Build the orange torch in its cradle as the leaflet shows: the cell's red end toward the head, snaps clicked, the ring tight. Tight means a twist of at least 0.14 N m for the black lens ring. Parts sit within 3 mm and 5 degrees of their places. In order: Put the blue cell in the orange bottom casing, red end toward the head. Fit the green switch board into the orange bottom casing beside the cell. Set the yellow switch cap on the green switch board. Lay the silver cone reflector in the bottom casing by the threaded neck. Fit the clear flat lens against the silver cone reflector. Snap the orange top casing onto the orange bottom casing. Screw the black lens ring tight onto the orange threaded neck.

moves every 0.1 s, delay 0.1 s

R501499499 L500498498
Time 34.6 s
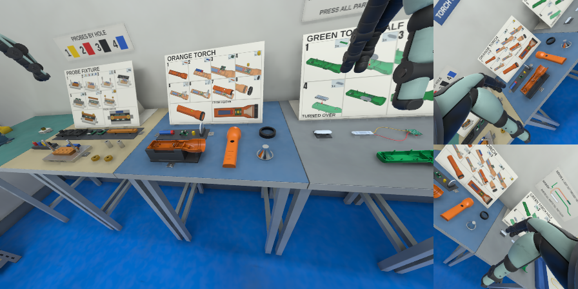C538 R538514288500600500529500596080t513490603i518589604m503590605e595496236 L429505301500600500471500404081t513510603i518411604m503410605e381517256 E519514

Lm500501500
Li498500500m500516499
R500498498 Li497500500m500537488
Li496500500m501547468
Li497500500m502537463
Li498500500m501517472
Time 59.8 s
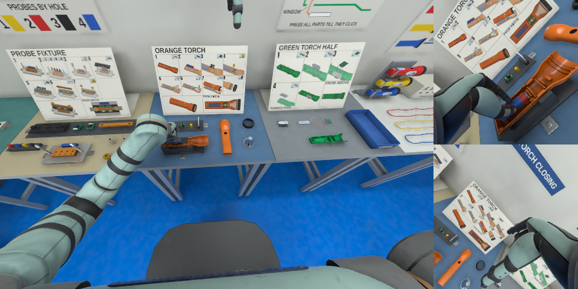C556 R511522342500600500493500600061t513489603i513589604m505537562e581492290 L462620337501600500508500400000t512469605i513452606m505463562e413606268 E496548

L500505499
L500504499i500501500
L500504499
L500505499t500500499
L500505499500500500500t501500499
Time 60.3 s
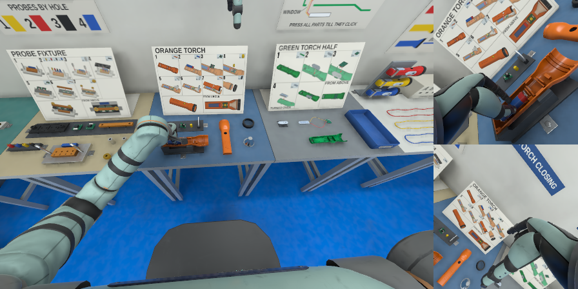C556 R511522342500600500493500600061t513489603i513589604m505537562e581492290 L462621337501600501508500400000t512470605i513451606m505463562e413607267 E496548

L500505499i500502499
Lt501499500
L500504499i501503499
Lt501498500i501504499
hold
L500496500t501505500i500498499
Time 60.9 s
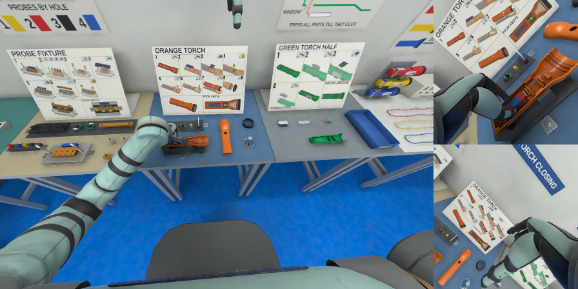C556 R511522342500600500493500600061t513489603i513589604m505537562e581492291 L462622338501600501508501400002t512471604i513450606m505463562e413607267 E496548

L500491499i499497499
L501488504500500503500t501506500i499496499
L504485512500500508500t500502500
L506488522499500514500
L508493532499500520500i500499501
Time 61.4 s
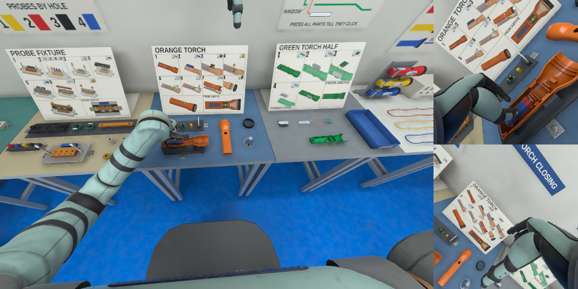C556 R511522342500600500493500600061t513489603i513589604m505537562e581492290 L462617340495600500508500400008t513476604i513447604m505463562e416605271 E496548

L509498538499500523500
L509502540499501523500
L508507537499501520500
L506514532500501515500
L504516525501501510500
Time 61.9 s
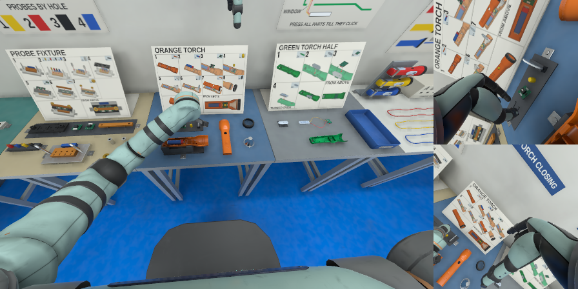C556 R511522341500600500493500600061t513489603i513589604m505537562e581492290 L465618360457590496507499400008t513476604i513446605m505464562e431592289 E496548

L502512517501501505500
L501507509501500502500
hold
hold
hold
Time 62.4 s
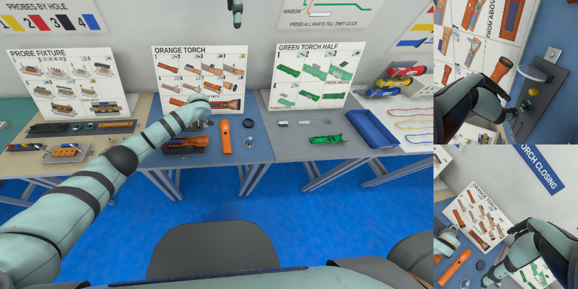C556 R511522341500600500493500600061t513489603i513589604m505537562e581492290 L466624369447585496507500400008t513476604i513446605m505464562e438587294 E496548

hold
hold
L500500498
Le498497502
hold
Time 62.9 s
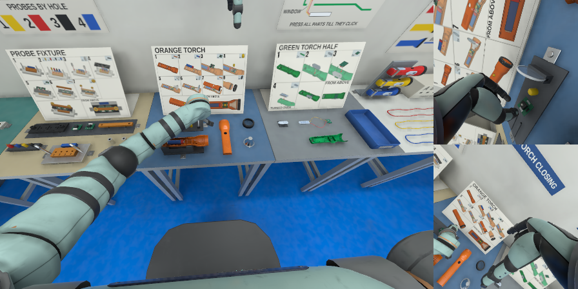C556 R511522341500600500493500600061t513489603i513589604m505537562e581492290 L466624369448585497507500400008t513476604i513446605m505464562e438587294 E496548

hold
hold
L499507499500501500500
L498515499
L496515499
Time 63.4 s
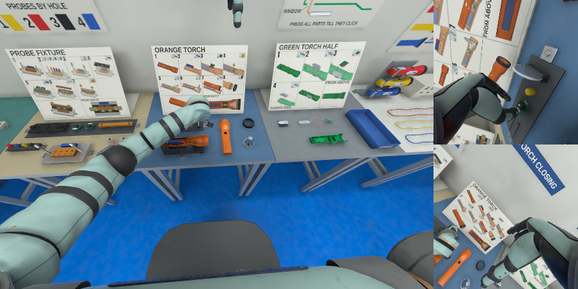C556 R511522341500600500493500600061t513489603i513589604m505537562e581492290 L466627369447585497506500400008t513476604i513446605m505464562e437587294 E496548

L494512499
L496506499
Lt499498500i500503500
Lt499496500i500505500
Li500506500
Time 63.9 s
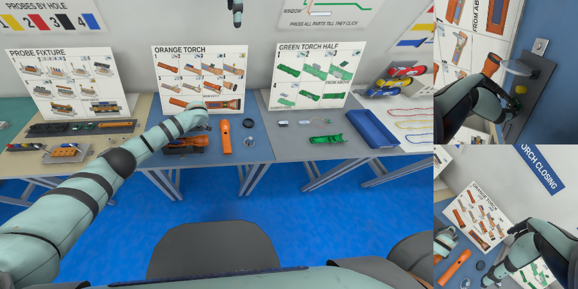C556 R511522341500600500493500600061t513489603i513589604m505537562e581492290 L464631369447585497506500400007t513475604i513447606m505464562e437588293 E496548

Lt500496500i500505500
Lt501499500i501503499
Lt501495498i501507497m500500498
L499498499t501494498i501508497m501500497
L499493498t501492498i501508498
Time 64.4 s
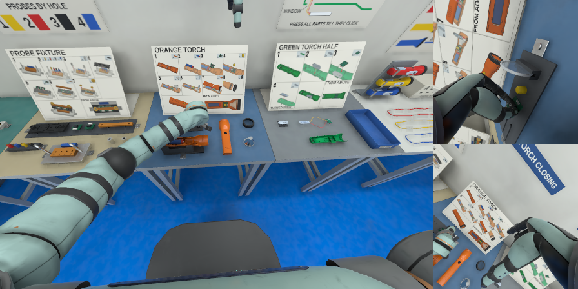C556 R511522341500600500493500600061t513489603i513589604m505537562e581492290 L464631369448585497506500400003t513473604i513452605m505463561e437588293 E496548

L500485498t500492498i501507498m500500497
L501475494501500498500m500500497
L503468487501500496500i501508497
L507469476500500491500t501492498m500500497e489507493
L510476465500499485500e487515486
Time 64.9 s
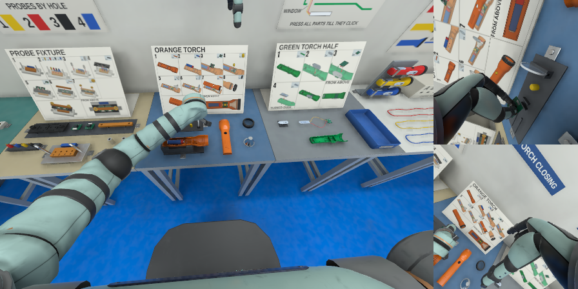C556 R511522341500600500493500600061t513489603i513589604m505537562e581492289 L466620365452588498506501400002t512472604i513452605m505463557e434589292 E496548

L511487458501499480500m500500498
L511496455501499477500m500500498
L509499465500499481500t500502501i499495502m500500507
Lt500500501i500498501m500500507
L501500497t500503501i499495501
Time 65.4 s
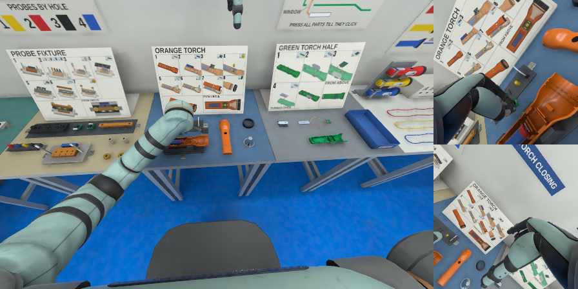C556 R511522342500600500493500600061t513489603i513589604m505537562e581492290 L472616346485599500507501400000t513468603i514456604m506464558e427601280 E496548

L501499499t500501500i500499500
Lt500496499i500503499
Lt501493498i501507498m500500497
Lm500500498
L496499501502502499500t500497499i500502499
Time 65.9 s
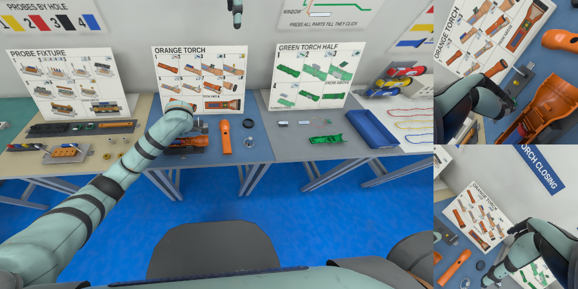C556 R511522341500600500493500600061t513489603i513589604m505537562e581492290 L472616346485599499507500400000t513466603i514457604m505463560e427602280 E496548

L492499505504504497500t500503500i499496500m500500501
L486499510506507495500t500508501i499491501m500500502
L479500514509510494500t500509501i499490501
L475508516510510493500
L475518517510510493500m500500501
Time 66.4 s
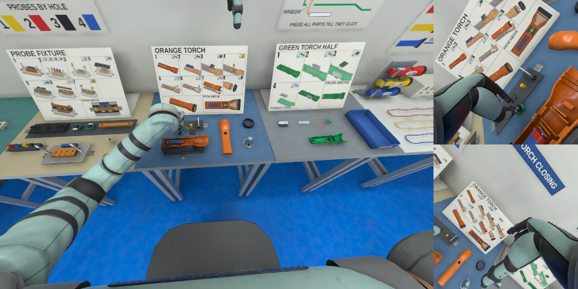C556 R511522342500600500493500600061t513489603i513589604m505537562e581492290 L465617352493599512495511401005t513473604i513448605m506463562e416599277 E496548

L479520514507507495500
L486517509504504497500
L493511504
hold
hold
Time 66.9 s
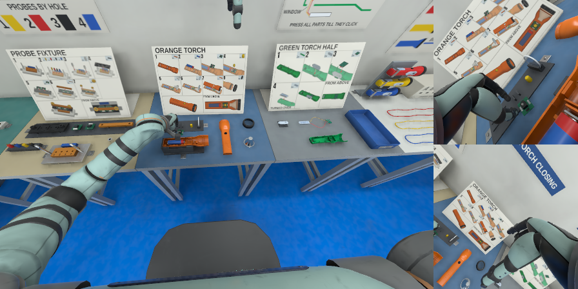C556 R511522342500600500493500600061t513489603i513589604m505537562e581492290 L458626358501598520487520403008t513475604i513446605m506463562e406599271 E496548

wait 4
L501498500
hold
L501498499
hold
hold
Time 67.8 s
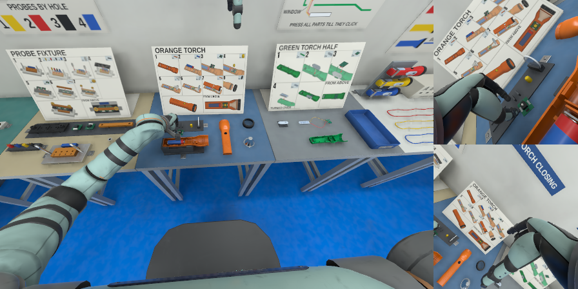C556 R511522342500600500493500600061t513489603i513589604m505537562e581492290 L458626358501598520488520403008t513475604i513446605m506463562e406599271 E496548

L504502499
L507507500499500501500
L507511501499499501500
L505512502499499501500
L503510502
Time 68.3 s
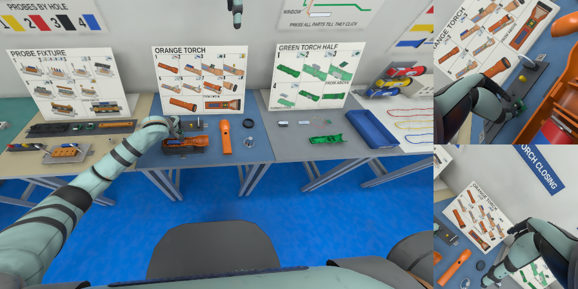C556 R511522342500600500493500600061t513489603i513589604m505537562e581492290 L460630358500598519488519402008t513475604i513446605m506463562e408600271 E496548

L501506501
L500503499
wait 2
Lt500498500i500501500
Lt500495500i500503500
hold
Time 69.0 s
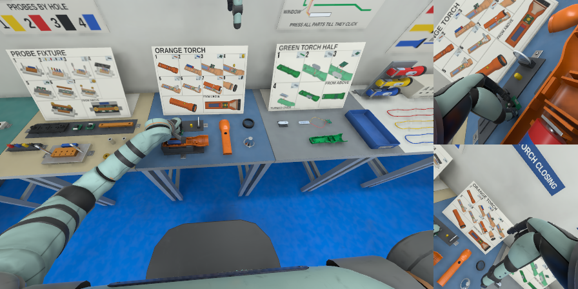C556 R511522342500600500493500600061t513489603i513589604m505537562e581492290 L461634359499598519488518402008t513475604i513446605m506463562e410601271 E496548

Lt500496500i500503500
Lt500499500i499500500
Lt500496499i500504499m500500499
Lt500494498i501506498m500500497
Lt500492498i501508498
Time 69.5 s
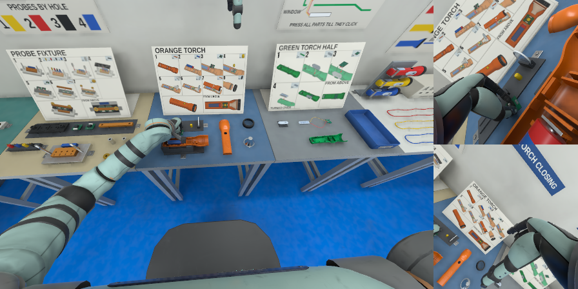C556 R511522342500600500493500600061t513489603i513589604m505537562e581492290 L461633359499598519488518402003t513471605i513448605m506463562e410601272 E496548

Lm500500497
Lt501493498m500500497
Lt501492497
L500498499m500500497
L500493499
L501486499
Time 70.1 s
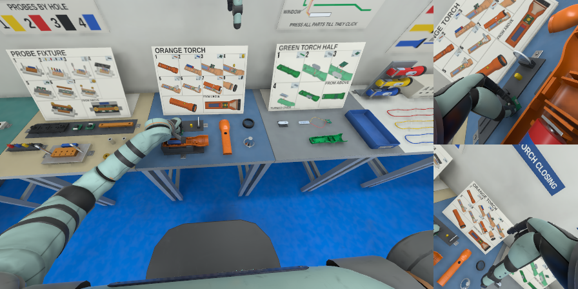C556 R511522342500600500493500600061t513489603i513589604m505537562e581492290 L461633359499598519488518402001t513470604i513450605m506463557e410601272 E496548

L502478496m500500498
L505472493499499500500e498493507
L509469488498497500500
L513471482497496500500m500499498
L518479476494494499500
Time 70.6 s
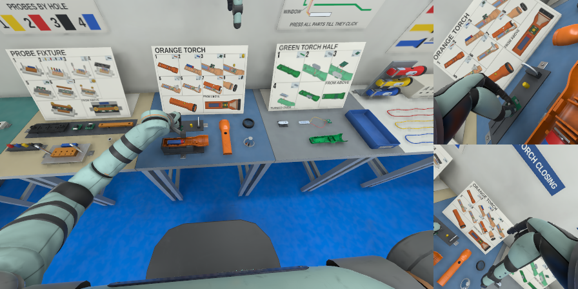C556 R511522341500600500493500600061t513489603i513589604m505537562e581492290 L463622356499598517490517402001t513470604i513450605m506463554e409599274 E496548

L521488472492491498500
L521494471492490499500
L520498473492491499500
L515501479494493499500
L510502486496495500500
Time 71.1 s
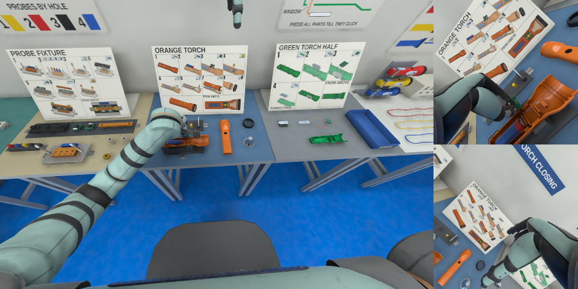C556 R511522341500600500493500600061t513489603i513589604m505537562e581492290 L473616341500600505505505400001t513470604i513450605m506462553e420604274 E496548

L505501493
hold
hold
hold
L501503498502501499500
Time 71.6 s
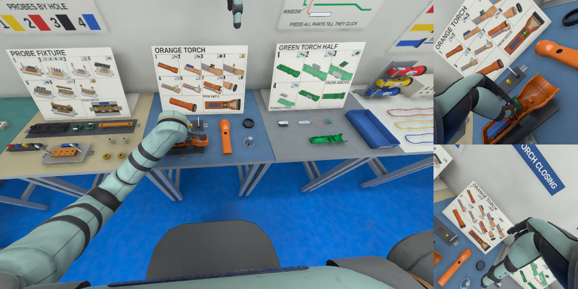C556 R511522342500600500493500600061t513489603i513589604m505537562e581492290 L476617338500600501510501400001t513470604i513450605m506462553e425607274 E496548

L501506498503501499500
L500506498502501499500
L500505499
L499505499e495498500
L499504499e495498500
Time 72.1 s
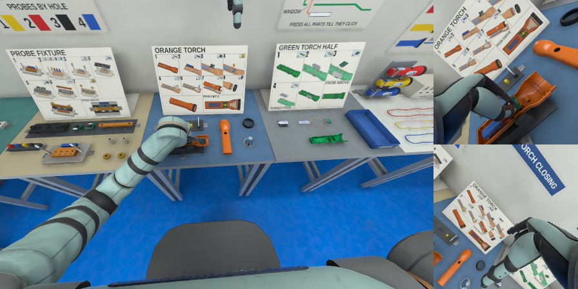C556 R511522342500600500493500600061t513489603i513589604m505537562e581492290 L476620338502600504508504400001t513470604i513450605m506462553e422607272 E496548

Lt500494499i501508498
hold
hold
hold
hold
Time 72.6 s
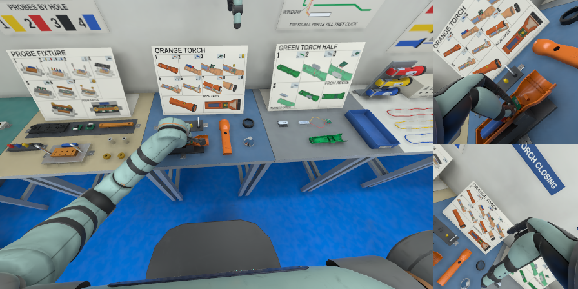C556 R511522342500600500493500600061t513489603i513589604m505537562e581492290 L476621338502600504508504400001t513470604i513450605m506462553e421607272 E496548

L500503499
L500505499
hold
L499505499
L499506500
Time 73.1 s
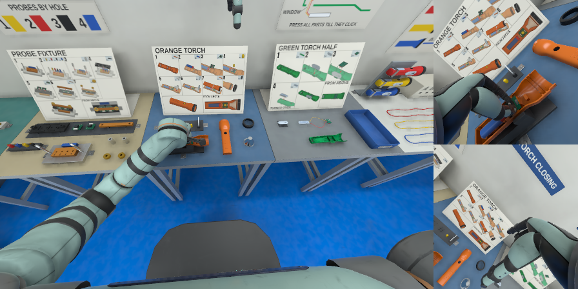C556 R511522342500600500493500600061t513489603i513589604m505537562e581492291 L476621338502600505508504400001t513470604i513450605m506462553e421607272 E496548

hold
Lt500493498i501507498
hold
hold
L499499500
Lt500495498i501505498
